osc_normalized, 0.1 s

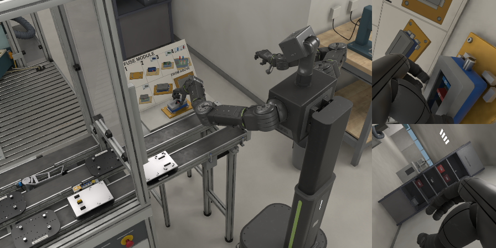R 523 -297 189, 57 -28 -78, 81 3 58, 26, tips 13 20 104, 20 58 105, 5 59 105, -8 34 55, -18 33 50. L 712 175 48, 7 42 -91, -98 18 0, 31, tips 12 -11 104, 10 -73 105, 6 -37 52, -8 -36 47, -19 -35 43. Base. Camera -646 1231 1420, 58 -47 -67, -67 -74 -6

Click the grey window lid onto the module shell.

[0.000, 0.000, 0.000, 0.000, 0.000, 0.000, 0.35, 0.000, 0.000, 0.000, 0.000, 0.000, 0.000, 0.000, 0.000, 0.000, 0.000, 0.000, 0.000, 0.000, 0.000, 0.000, 0.000, -0.006, -0.017, 0.000, 0.000, 0.000, 0.60, 0.000, 0.000, 0.000, 0.000, 0.000, 0.000, 0.000, 0.000, 0.000, 0.000, 0.000, 0.000, 0.000, 0.000, 0.000, 0.000, 0.000, 0.000]
